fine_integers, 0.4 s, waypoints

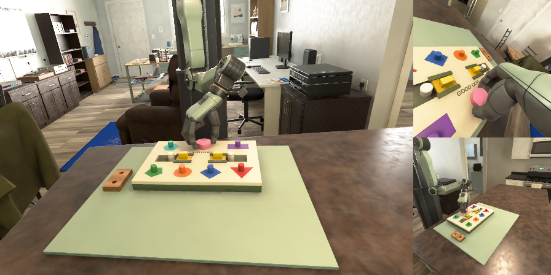R 461 81 64, 0 0 -100, 45 -90 0, 48, tips 19 22 149, 31 89 150, 8 89 150, -14 52 68. Base. Camera 1224 211 426, -90 -14 -41, -12 99 -7
46074,8103,6409,30551,7190,-43,4789,1916,2221,14911,3125,8944,15041,814,8898,15003,-1370,5150,6758,0,0,0

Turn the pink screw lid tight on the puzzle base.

46097,8061,6413,26914,16183,-23,5935,1846,1743,14914,3131,9592,15047,815,9555,15012,-1370,5001,7259,0,0,3
